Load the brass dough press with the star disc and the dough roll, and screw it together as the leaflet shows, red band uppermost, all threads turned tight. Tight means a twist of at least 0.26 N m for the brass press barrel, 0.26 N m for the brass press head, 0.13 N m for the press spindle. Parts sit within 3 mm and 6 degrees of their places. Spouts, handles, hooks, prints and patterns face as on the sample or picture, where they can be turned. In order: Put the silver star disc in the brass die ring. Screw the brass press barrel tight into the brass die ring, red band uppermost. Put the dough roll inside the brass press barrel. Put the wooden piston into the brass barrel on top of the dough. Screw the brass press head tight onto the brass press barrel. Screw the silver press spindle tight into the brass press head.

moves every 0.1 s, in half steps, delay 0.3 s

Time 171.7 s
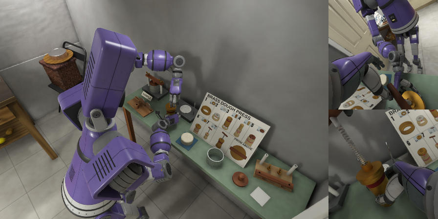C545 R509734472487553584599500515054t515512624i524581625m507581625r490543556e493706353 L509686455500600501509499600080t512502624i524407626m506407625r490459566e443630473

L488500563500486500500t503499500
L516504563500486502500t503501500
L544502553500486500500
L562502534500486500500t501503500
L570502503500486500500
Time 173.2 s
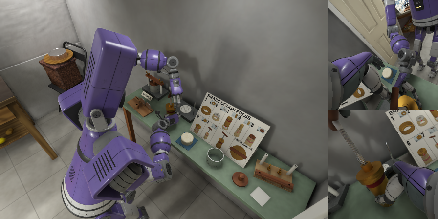C545 R509734472487553584599500515054t515512624i524581625m507581625r490543556e493706353 L510687455500600501473499596077t512499625i524407626m506407625r490459566e434629476

L515500567500486500500t502501499
L542504555500486502500t501503499
L560500534500486500500t500504499
L571502505502486500500
L567500479502486500500t498503500
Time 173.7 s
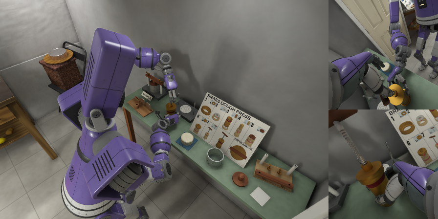C545 R509734472487553584599500515054t515512624i524581625m507581625r490543556e493706353 L508687470500600500461500592074t517496625i524407626m506407625r490459566e432630477

L549500455502486500500e529490488
L526500442500488498500t497500500e502484498
L496500438500488498500e470480508
L468504448500486500500t499497500e449484515
L448500469500486500500e431486519
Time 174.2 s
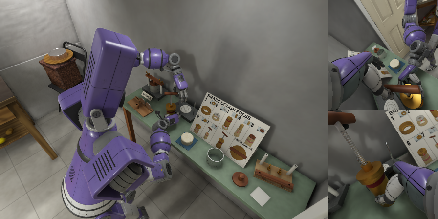C545 R509734472487553584599500515054t515512624i524581625m507581625r490543556e493706353 L522687464500600500450500586080t515503624i524407626m506407625r490459566e442629473

L445502490500488500500t502496501e435492516
L462502499
Lt502499501
Lt502500500
Lt502501500
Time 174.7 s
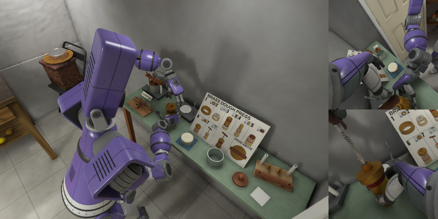C545 R509734472487553584599500515054t515512624i524581625m507581625r490543556e493706353 L512688456500600501441499581075t514498625i524407626m506407625r490459566e429626477

hold
L500500502t500502500
L487500517500496500500
L471502540500490500500
L474502560500486500500t499503499
L495502569500486500500
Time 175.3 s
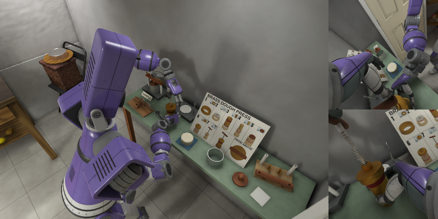C545 R509734472487553584599500515054t515512624i524581625m507581625r490543556e493706353 L512688457500600500441500581075t516497625i524407626m506407625r490459566e428627477

L524500563500486500500t499503499e520502497
L543500549500486500500t499503499e542502493
L550500529500486500500e547500491
L547502513500486500500t498502500e541500491
L534500504
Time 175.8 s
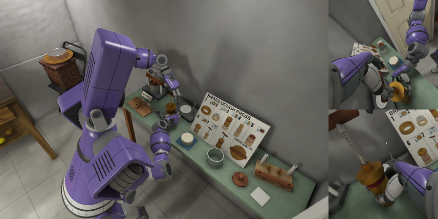C545 R509734472487553584599500515054t515512624i524581625m507581625r490543556e493706353 L511688471500600500432500573077t516499624i524407626m506407625r490459566e428628478

Lt498499501
hold
L500500500t498497500
Lt499500500m500501500
L502492500i500506500m500507500
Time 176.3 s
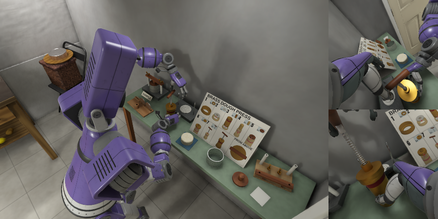C545 R509734472487553584599500515054t515512624i524581625m507581625r490543556e493706353 L519688474500600500426500568080t515502624i524407626m506407625r490459566e434629476

L500482500t500501500i500511500m500512500
L494470498500496500500i500511500m500512500
L486466499500492500500i500511500m500512500
L470472500500484500500i500512500m500512500
L454486499500476500500t501495501i500501500m500501500
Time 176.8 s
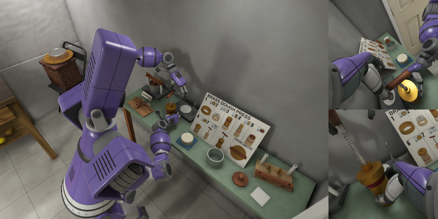C545 R509734472487553584599500515054t515512624i524581625m507581625r490543556e493706353 L519686474500600500426500568072t514502624i524415626m506416626r490459566e433627476

L452498499500474500500t500499500i500501500m500501500e432484507
L460500499500476500500t500494500i500504500m500503500
L478500497500462500500t500491500
L490502499500438500500t500489500e454488499
L498500500500424500500t500489500
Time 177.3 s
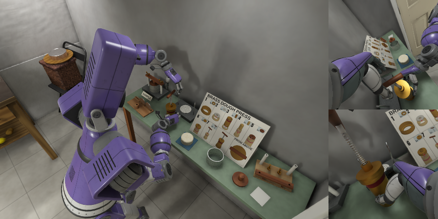C545 R509734472487553583599500515054t515512624i524581625m507581625r490543556e493706353 L510682474500600500416500554060t515499625i524424626m506425626r490459566e419623478

L500498500500422500500t500489500
L502498498498424500500t500488500e492478495
L502500498498422500500t501492499i499504499m500504499r500500499e500502502
Re502502500 L500502500500416500500t501484497i499509498m500509497r500500497e510520505
L500498502502412498500t500499500i500499500m500500499r500501500e524518504
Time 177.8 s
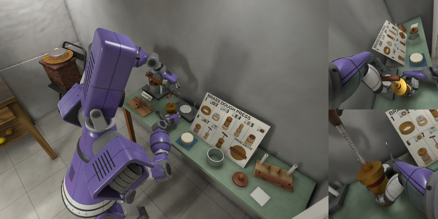C545 R509734472487553584599500515054t515512624i524581625m507581625r490543556e493706353 L508682474500600501400500501039t515484625i524430626m506429626r490459566e411618476

L502496502502404498500t499501501m500496501r500500501
L502500500500390500500r500500502
L504498500500386500500t500502500e597468477
L502500500500382500500
L500500500502382500500e606480465
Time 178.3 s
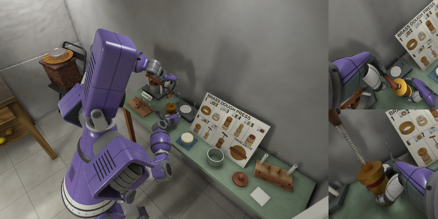C545 R509734472487553584599500515054t515512624i524581625m507581625r490543556e493707353 L508682474500600500428500430030t515476624i524431625m506431625r490460566e420619476

L500504500500380502500e607488459
L500502500500380502500e599494455
L502498498500384502500
L500500498500396502500
L500502498500410500500e554518472
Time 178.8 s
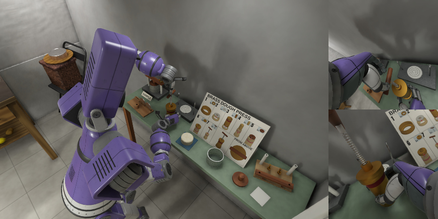C545 R509734472487553584599501515054t515512624i524581625m507581625r490543556e493706353 L508682474501600500524500403032t515477624i524430625m506430625r490460566e446615468

L500510500500444500500e535504478
L500520500500478500500e517498487
L500526500500496500500e508504495
L500526500
L500516500
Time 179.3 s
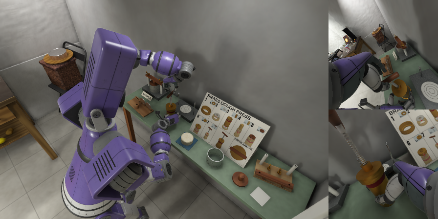C545 R509734472487553584599500515054t515512624i524581625m507581625r490543556e493706353 L508683474500600500583500444032t515477624i524430625m506430625r490460566e458617461

hold
hold
Lt500498500i500503500m500502500
Lt500495500i500505500m500505500
Li500505500m500505500
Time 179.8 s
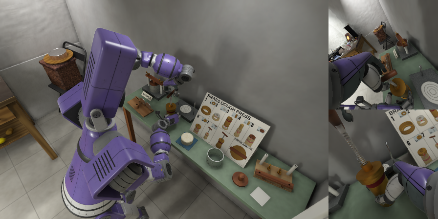C545 R509734472487553584599500515054t515512624i524581625m507581625r490543556e493706353 L508687474500600500583500444032t515477624i524430625m506430625r490460566e458619461

Lt500496500i500505500m500505500
Lt500496500i500505500m500505500
Li500506500m500505500
Lt500496500i500506500m500505500
Lt500501500i500506500m500505500
Lm500505500
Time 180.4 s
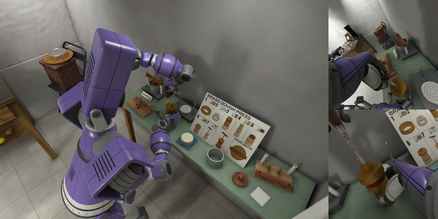C545 R509734472487553584599500515054t515512624i524581625m507581625r490543556e493706353 L508687474500600500583500444018t515471624i524438626m506437626r490460566e458619461

Lt500493498i499504498m500503498
Lt502475492i498510496m500509495r500500497
Lt504462483i497517492m499515491
L502500498500504500500t505460480i496520491m499518490r500500497
L500500500500536500500t505461480i495521490m498519489r500500497
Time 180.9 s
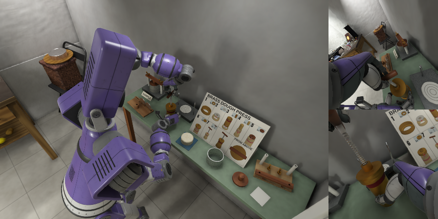C545 R509734472487553584599500515054t515512624i524581625m507581625r490543556e493706353 L508687474500600500583500444013t515470624i524442626m506442625r490460566e458619461

L500500502500576500500r500500497
L500500500500606500500i496522490m503518490r500500497e442468526
L500500500500614500500r500500497
L500502500500618500500e413494542
L500502500500616500500r500499497
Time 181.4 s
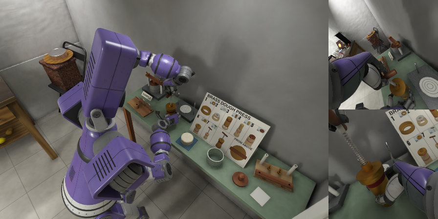C545 R509734472487553584599500515054t515512624i524581625m507581626r490543556e493706353 L508687474500600500560500420010t515467624i525443625m507442625r490460561e452615465

L498500500500616500500
L498502500500614500500i498524489
L500502500500618500500t503462481r500499499e394546533
L500502500500614500500
L498502500500604500500
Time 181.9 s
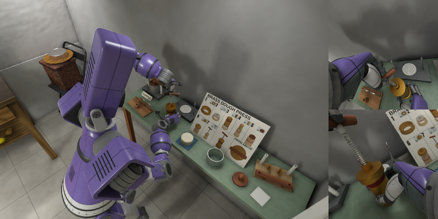C545 R509734472487553584599501515054t515512624i524581625m507581625r490543556e493706353 L509687474500600500461500408010t517467624i521441626m503443625r490459557e427617475

L498502500500592500500t503461480i493521490r500499499
L500502500498584500500
Rt504539489m499481496 L500502502498582500500
L500502504498580498500e498538506
L500500502498562498500i499524489e504540506
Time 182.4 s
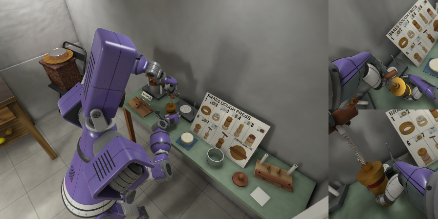C545 R509733472487553584599500515054t515512624i524581625m507581625r490543556e493706353 L509688473499600501403500475010t515468624i523442626m503443625r490457556e412625478

L500500502498534498500
hold
hold
Lt502462481
L498500500500520502500e506516502
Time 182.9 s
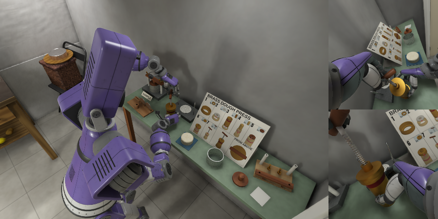C545 R509734472487553584599500515054t515512624i524581625m507581626r490543556e493706353 L509688474501600500403501525010t515467624i521441626m503443625r490457555e412632479

L498500500502558502500e532540504
L500502500500590500500
L500502500500608500500
L500500500500602500500
L500500500500564498500
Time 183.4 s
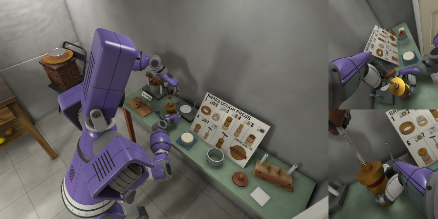C545 R509734472487553584599500515054t515512624i524581625m507581626r490543556e493706353 L509688474499600500413499548010t515467624i522441626m503443625r490457555e418637480

hold
hold
L500500500500500500500
L500500500
L500500500500514500500t501462481
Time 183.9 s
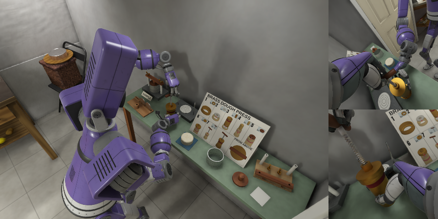C545 R509734472487553584599500515054t515512624i524581625m507581626r490543556e493706353 L509688474501600500452501588010t515467624i522442626m503443625r490457555e430640478

L498500502502554500500
L500502500502594500500e600496467
L502502500500614502500
L500500500500604502500
L500500498500562502500
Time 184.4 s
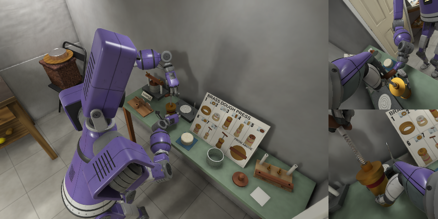C545 R509734472487553584599500515054t515512624i524581625m507581626r490543556e493706353 L508688474501600500474500597010t514467624i522442626m503442625r490457555e440640475

hold
hold
L500500500500530500500t498462481i498525488m502516491
L500500500500560500500e544474467
L500500500500578500500e553452458
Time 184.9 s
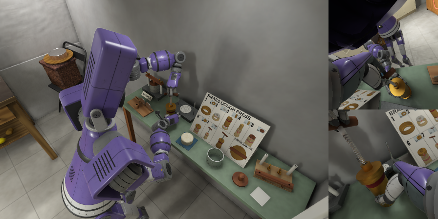C545 R509734472487553584599500515054t516512624i524581625m507581626r490543556e493706353 L508688473500600500531500595010t516467624i521441626m503444625r490457555e454639468

L500500500502586500500t496462481m504516491e549446457
L498500502500584500500t494462480i498527487e534460464
L498500502500558500500t490462480i498527488m503511493
hold
R502500500500498500500 L500500502500508500500m503505497
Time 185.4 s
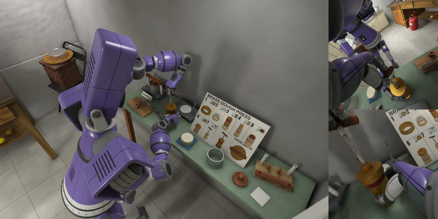C545 R509734472487553584599500515054t516512625i524581625m506580626r490543556e493706353 L509688473500600500576500565008t522467624i521438626m502449623r490457555e465630459

Rt500539489m500484497
R504500498 L500502500t484462479i497527488m502502499
Li496526488m500499501
Li496527487m500498501
L498502502502496500500t490469486i498525490m500500501
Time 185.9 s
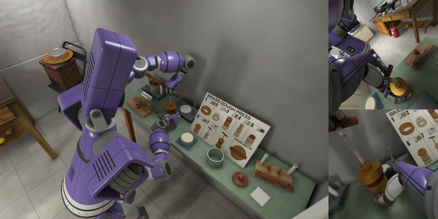C545 R509734472488553584599499514054t517511625i523580625m506580625r490543556e492706354 L508688474500600500586500550006t528467624i523439627m506452621r490457555e466630458

Rt499540489i498483498 L500502502502466500500t494490497i499509497m501500500
L500502502500432500500t500501500i499500500
L498502502500410500500t499501500i498499500m500499500e462504533
L496500502500412500500t500501500i498497500m500499500
L496494502500440500500t500500499i499496500m500499499
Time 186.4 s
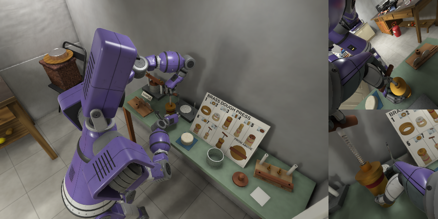C545 R509733472488553584599499514054t516512625i523581626m507580626r490543556e492706354 L509688473500600500577500563008t528467624i524438627m506450622r490457555e464631460

Ri499481497m500482496 L498488502t499502500i499495500m500493500r500501502
L500476502t494508500i501492499m500483501r500501505
L500468500500498500500t491512500i501491499m500477501r500502508
R500500498 L500470500t492508500i502493499m499484502r500502507
L500478498t495503500m499494501r500501505
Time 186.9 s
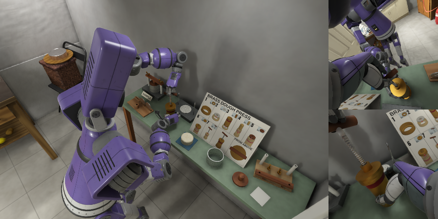C545 R509734472487553584599500515054t515512624i524581626m507581626r490543556e493706353 L508686474500600500538500592018t526472624i521433627m507443623r490458556e457629465

L502488498t497500500i501499500m500501501
Lr500500502
hold
Li500501500
Rt501530493i498485498m499486497 L498498500
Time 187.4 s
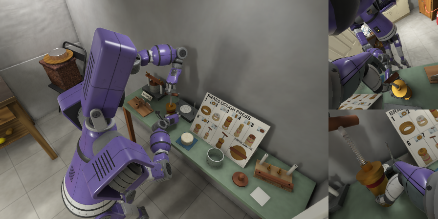C545 R509734472487553584599500515054t515512624i524581626m507581626r490543556e493706353 L508680474500600500538500593041t516481624i523425626m506425625r490460565e457627465

Rt500510499i499495500m500495499 L498492500
R500500496t500499500i500501500m500501500e514498497 L500482500
R500498494t500499500i500501500e520496495 L500466500
R502498494t500499500i500502500m500502500e520496495 L502450498
R501496488t500498500i500502500m500502500e513498489 L500438498
R503496482t500494500i500505500m500505500r500499501e511502481 L500438498e509470485
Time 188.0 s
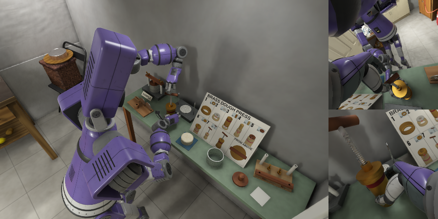C545 R509734472487553584599500515058t515510624i524583626m507582626r490543556e495705353 L508678474500600500538500593040t516481624i524426626m507426625r490460566e457626465

R504494472t500491499i500510499m500509499r500499505e512506471 L500450500e511464481
R505492462t500488499i500514499m500513499e515510461 L500468500e513466479
R509490451t500490500i500512499m500511499r500499505e519512451 L500482502e507478487
R508490445t500494501i500505500m499506500r500499505e518510445
R508494441i500499500e518508441 L500500500
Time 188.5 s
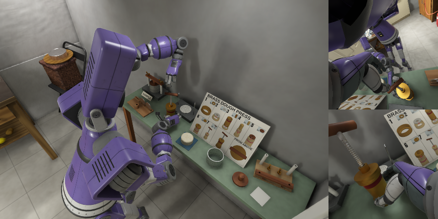C545 R510732467487553584599500516073t515503624i524591626m507590626r490542559e498706348 L508664474500600500538500593040t516481624i524426626m507426625r490460566e458618461

R508494441t500501500r500499503
R507500449i500499500
R506500466e496508464
R501500484
hold
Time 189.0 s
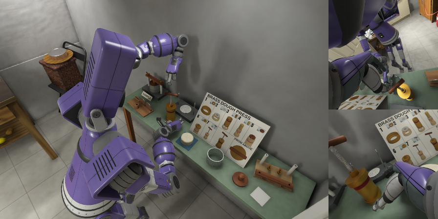C545 R512730453487554583599500516087t515496625i524597625m506598625r490540565e502708333 L508663474500600500538500593040t516481624i524426626m507426625r490460566e459617460

hold
hold
hold
hold
hold
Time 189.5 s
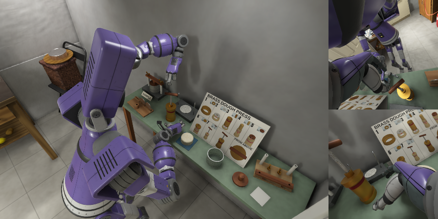C545 R512730450487553584599500516087t515496624i524598625m506598626r490540566e501709331 L508663474500600500538500593040t516481624i524426626m507426625r490460566e459617460

hold
hold
hold
hold
hold
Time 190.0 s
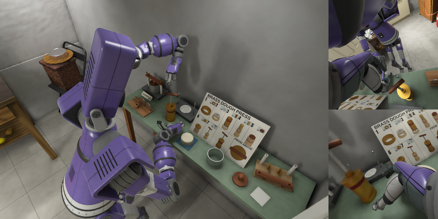C545 R512730450487553584599500516087t515496624i524598625m506598626r490540566e501709331 L508663474500600500538500593040t516481624i524426626m507426625r490460566e459617460

done
